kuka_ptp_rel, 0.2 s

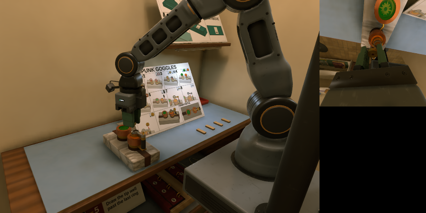R joints -36 16 114 0 50 -168, 387 235 1005, 0 0 -100, 40 -92 0, 23. Torso joints 528. Base. Camera -129 553 1291, 71 -60 -36, -64 -77 3

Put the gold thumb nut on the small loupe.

PTP_REL {A1 -0.05, A2 0.25, A3 0.14, A4 -0.01, A5 -0.39, A6 0.05}
GRIP(12.3)
